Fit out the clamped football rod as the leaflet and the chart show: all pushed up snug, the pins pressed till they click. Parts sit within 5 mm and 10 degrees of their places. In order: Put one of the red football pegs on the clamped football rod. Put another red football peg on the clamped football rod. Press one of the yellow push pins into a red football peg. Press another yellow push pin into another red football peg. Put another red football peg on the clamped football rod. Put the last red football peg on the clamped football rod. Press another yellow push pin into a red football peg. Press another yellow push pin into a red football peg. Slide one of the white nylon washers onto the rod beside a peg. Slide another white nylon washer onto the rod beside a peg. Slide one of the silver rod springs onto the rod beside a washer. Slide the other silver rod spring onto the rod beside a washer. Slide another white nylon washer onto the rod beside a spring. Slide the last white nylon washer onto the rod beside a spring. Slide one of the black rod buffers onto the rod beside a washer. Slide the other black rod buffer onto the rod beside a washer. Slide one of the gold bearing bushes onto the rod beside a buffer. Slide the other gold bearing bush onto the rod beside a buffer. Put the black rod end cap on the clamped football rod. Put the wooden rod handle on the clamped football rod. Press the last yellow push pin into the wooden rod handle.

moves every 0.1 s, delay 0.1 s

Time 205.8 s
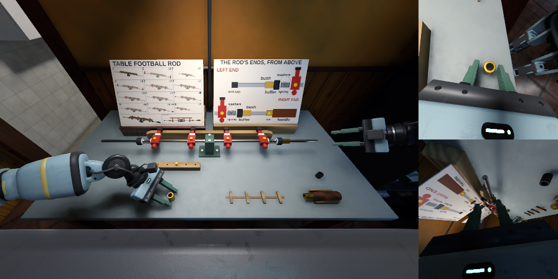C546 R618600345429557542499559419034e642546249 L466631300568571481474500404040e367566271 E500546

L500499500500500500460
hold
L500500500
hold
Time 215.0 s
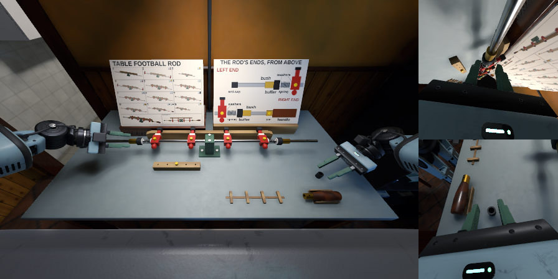C546 R610624320426564481475500597041e636556263 L414610352571557542500441581034e358552259 E500546

R500515502
R500513501
R500510500
R500507500
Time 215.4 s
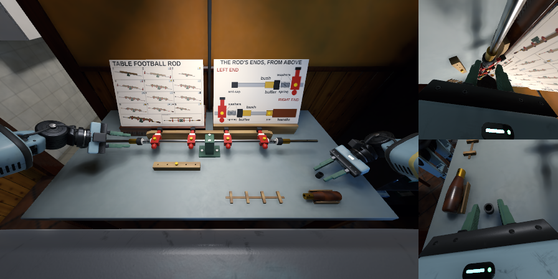C546 R610631321426564480475500597041e634558265 L414610352571557542500441581034e358552259 E500546

hold
hold
R500500500500500500460
hold
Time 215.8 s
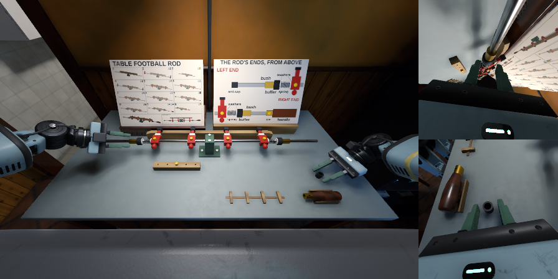C546 R610632321426564481475500597041e634559265 L414610352571557542500441581034e358552259 E500546

hold
hold
hold
hold
R498497499
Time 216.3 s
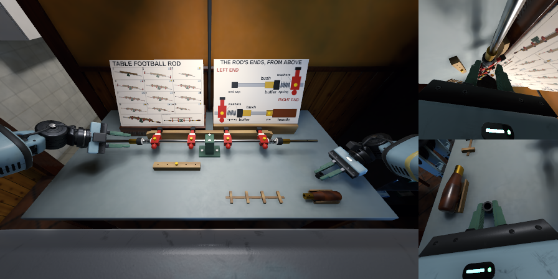C546 R610632321426564481475500597020e634559265 L414610352571557542500441581034e358552259 E500546

R494494497
R484492493
R473491489
R461492487
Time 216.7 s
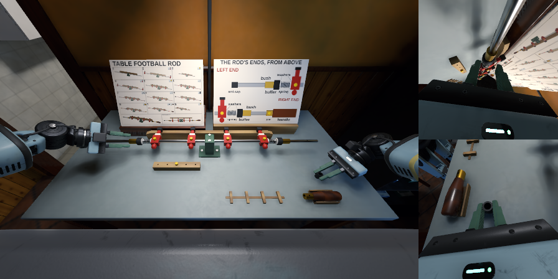C546 R604629319426564481475500597020e637556260 L414610352571557542500441581034e358552259 E500546

R454494488
R450495490e503494495
R449496492e500495501
R448497494e498498506
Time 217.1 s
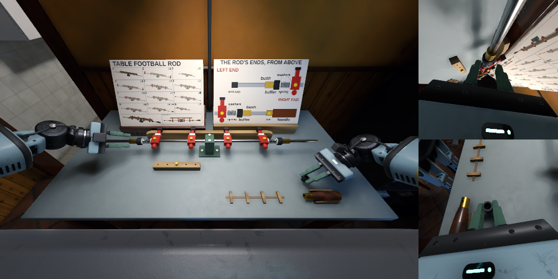C546 R584627314426565481475500597020e638554257 L414610352571557542500441581034e358552259 E500546

R448498495
R449499496
R450497498
R449498499
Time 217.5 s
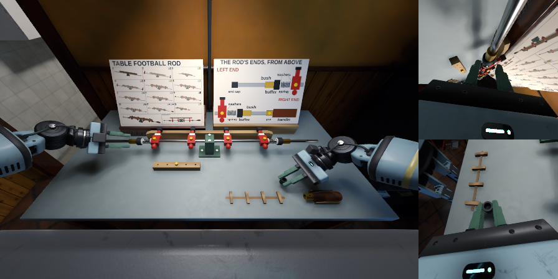C546 R561625311426565481474500597020e636554263 L414609352571557542500441581034e358552258 E500546

R449499500e485501525
R450500501e482500528
R450500502e480501530
R449501503e476503532
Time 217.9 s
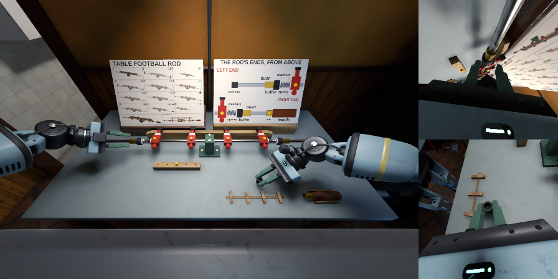C546 R539625312426565481474500597020e628555276 L414610352571557542500441581034e358552259 E500546

R449500505e472502532
R449500507e469501532
R450503507e466503531
R452503510e464504529
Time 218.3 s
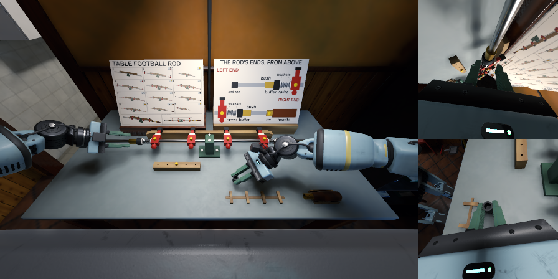C546 R516626313426564480474500597020e615556290 L414610352571557542500441581034e358552259 E500546

R455503513e463504525
R466507511
R478508509
R490508505
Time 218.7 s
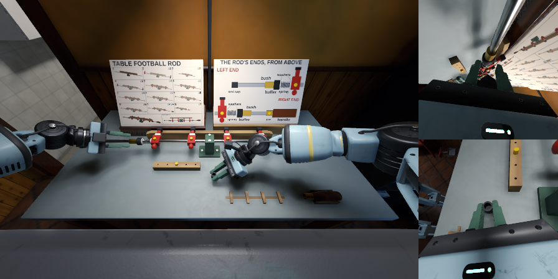C546 R498628318426564480474500597020e601559298 L414610352571557542500441581034e359552259 E500546

R497505502
R500502500
R500501500
hold
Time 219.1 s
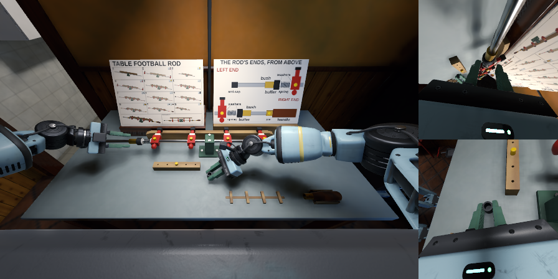C546 R497630319426564481475500597020e600560299 L414610352571557542500441581034e358552259 E500546

hold
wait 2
R500501500
R500503500
R500504500
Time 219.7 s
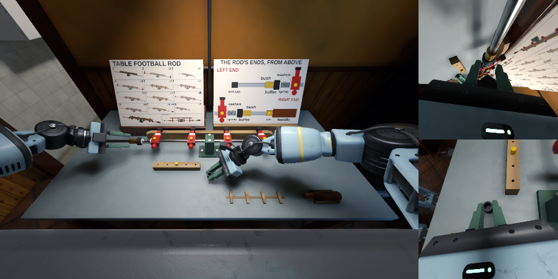C546 R497631319426564481475500597020e600560299 L414610352571557542500441581034e358552259 E500546

R500503500
R500503500
R500503500
R500500500
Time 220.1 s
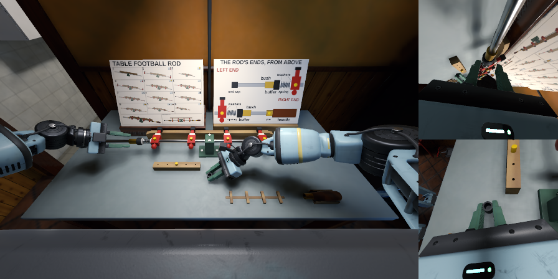C546 R496631319426564481475500597020e600561299 L414610352571557542500441581034e358552259 E500546

hold
hold
hold
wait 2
R500500500500500500520 L505500495504504503500
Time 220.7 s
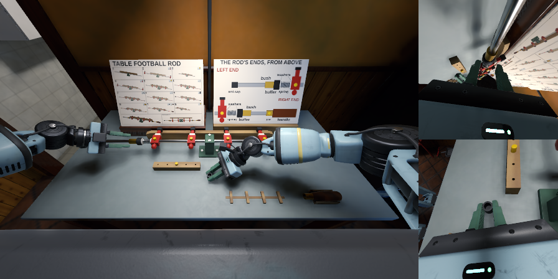C546 R497631319426564481475500597020e600561299 L414610352571557542500441581034e358552259 E500546

L513500488509510506500
L524500480515517510500
L534501475520523514500
L541502474523527515500
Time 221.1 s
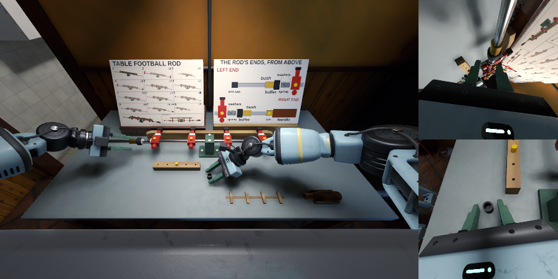C546 R497631319426564481475500597040e600561298 L422610346572559538522429567034e357552256 E500546

L544503475525529514506
L545504477525529513500
R500499500 L545505478525529512500
R500494500 L546506479525530511500
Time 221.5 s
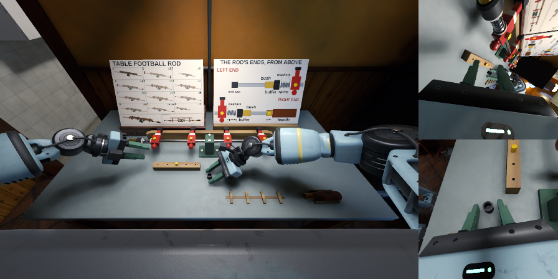C546 R497631319426564481475500597040e600561299 L441611335574561529558421519040e359553260 E500546

R501488500 L547507481526530510500e511502523
R508480500 L547507483526530509500
R516473499 L547507484526530508500
R529472499 L547508485526530507500
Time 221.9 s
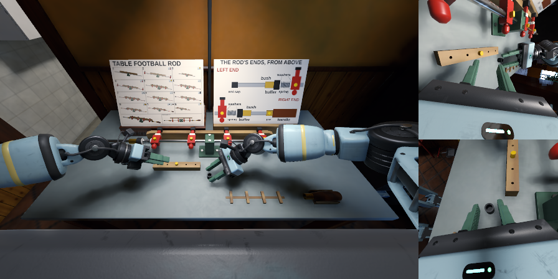C546 R499625319426564481475500597040e605555297 L462614327575563518564435460040e365555271 E500546

R541475499 L548508487526530506500
R548478500 L549509489526531505500
R550480499e534489472 L548510491526531504500e531510532
R551481499e531490470 L546511495526529502500e533511530
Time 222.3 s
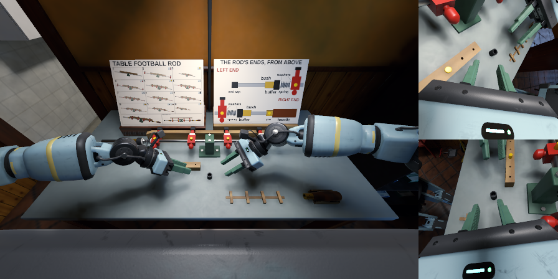C546 R517614319426565481475499597040e620550286 L484618321576564508537466414040e378560286 E500546

R551482499e528492469 L542510500524527501500
R551483499e525494470 L531509502518521501500
R552485500e522495470 L520506502512514500500
R551487499e519497472 L509504502506507500500
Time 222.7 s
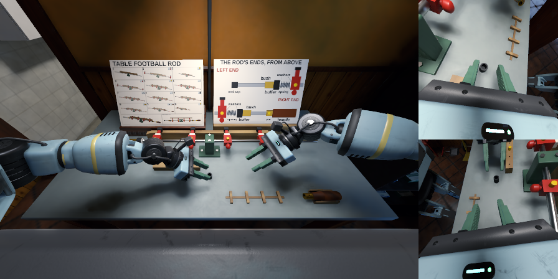C546 R540606319426565481475499597040e631547271 L500623321577564500503496400040e389565294 E500546

R547487500e515497475 L502500501
R536493500499500500500e509499483
R523496500
R511500500
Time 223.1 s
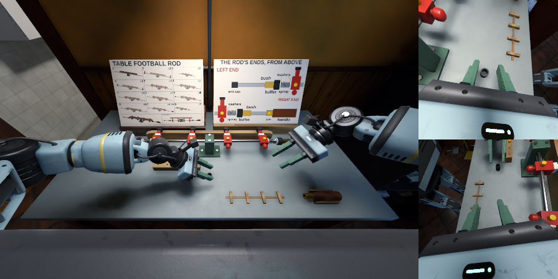C546 R558602319426564481475499597040e636547263 L501623321577564499499500400040e390565295 E500546

hold
hold
R500500500
L500500500
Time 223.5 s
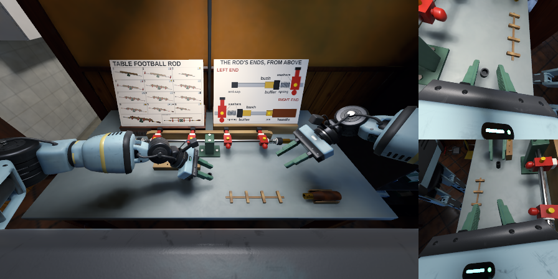C546 R560602319426565481475500597040e636547263 L501623321577564499499499400040e390565295 E500546

L500504501
L500509502
L500515502
L499518502
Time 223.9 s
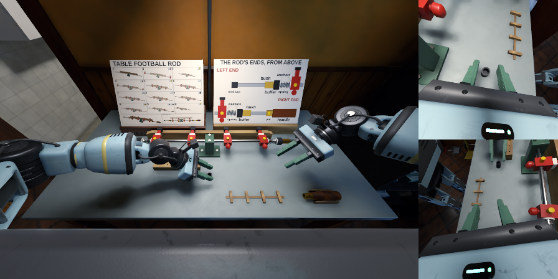C546 R560602319426565481475500597040e636547263 L501627322577564499499499400040e391568294 E500546

L499515501
L500510501501499500500
L500505500
L500502500500500500500
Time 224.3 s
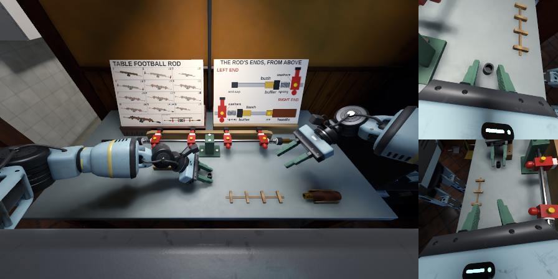C546 R560602319426565481475500597040e636547263 L501632322577564500500500400040e392570294 E500546

L500500500
L500500500500500500460
hold
hold
